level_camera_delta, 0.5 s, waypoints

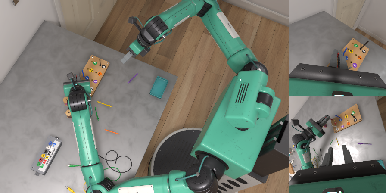R 24 1213 669, -52 83 -20, 47 47 75, 28. L -194 1365 648, -15 56 82, 98 0 18, 4. Camera 1457, 8 92 38, 100 -8 0

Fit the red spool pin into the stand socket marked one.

R500500500501500501500 L504508502500500500496
